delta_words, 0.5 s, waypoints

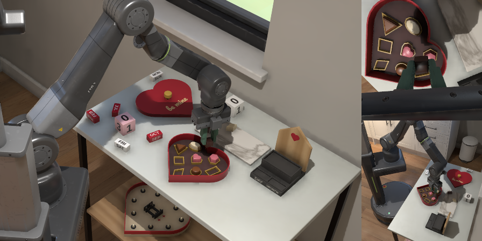R 158 1267 1380, 1 100 0, 92 -1 40, 23. Base. Camera 1360, 4 65 76, 100 -6 0

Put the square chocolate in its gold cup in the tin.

R left 72 down 7 near 12 cw 21 close 6 B500500500
